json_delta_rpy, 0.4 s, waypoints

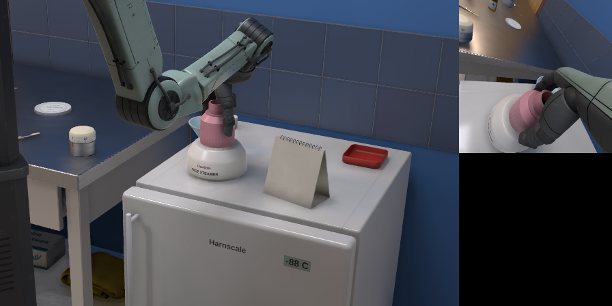R 497 328 128, 0 -1 -100, 3 100 -1, 86, tips 19 3 149, 31 108 150, 8 109 150, -13 49 79. Base. Camera -296 -1174 731, 45 81 -37, 88 -47 3

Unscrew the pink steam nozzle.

{"arm": {"position": {"x": -0.5, "y": 0.3, "z": 0.1}, "rotation": {"roll": 0.4, "pitch": -0.6, "yaw": -32.3}, "grip": 0.74, "thumb": {"thumb_x": 0.1, "thumb_y": 0.2, "thumb_z": 0.0}, "index": {"index_x": 0.1, "index_y": -0.5, "index_z": 0.0}, "middle": {"middle_x": -0.1, "middle_y": -0.3, "middle_z": 0.0}, "ring": {"ring_x": 0.0, "ring_y": 0.1, "ring_z": -0.5}}}
